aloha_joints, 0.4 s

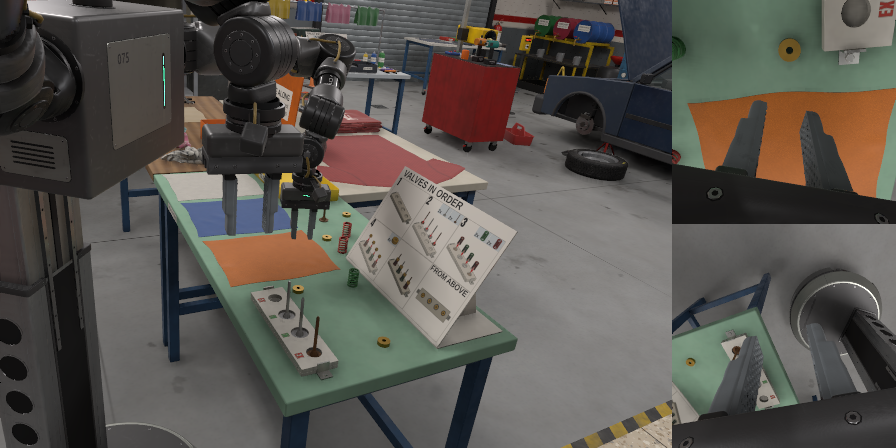R joints 140 41 -126 128 -68 28 -129, 419 -291 412, 0 0 -100, -87 -50 0, 36. L joints 91 38 -117 127 -67 -15 104, 388 257 143, 0 -1 -100, -95 -32 0, 28. Torso joints 845. Base. Camera 593 -883 697, -10 91 -41, 98 16 11
[1.583, 0.671, -2.046, 2.213, -1.174, -0.267, 1.815, 0.25, 2.439, 0.708, -2.191, 2.227, -1.182, 0.494, -2.252, 0.33, 0.845, 0.000, 0.000, 0.000]

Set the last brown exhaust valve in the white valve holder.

[1.595, 0.926, -2.062, 2.199, -1.170, -0.260, 1.638, 0.25, 2.439, 0.707, -2.190, 2.228, -1.182, 0.494, -2.251, 0.33, 0.845, 0.000, 0.000, 0.001]
